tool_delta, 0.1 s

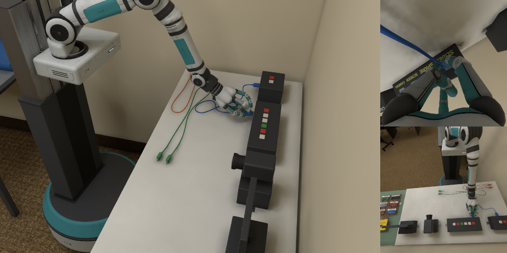R 240 963 1207, 78 60 -20, 58 -80 -14, 49, tips 0 28 100, 10 -10 147, 20 28 147, -20 28 147, -7 -9 147. Base. Camera 1012, 0 66 75, 100 0 0

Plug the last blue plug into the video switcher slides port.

R501514506490500500501t500500500i488515490m499500499r500500500l515514490 B500500500
